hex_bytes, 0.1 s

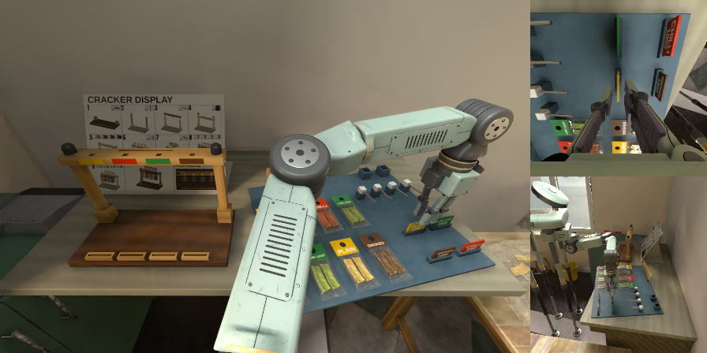R 401 412 407, 0 100 0, 22 0 -97, 19. Base. Head -20 36. Camera 494, 0 59 81, 100 0 0

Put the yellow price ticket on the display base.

8007FF820800800800D77800800800800800
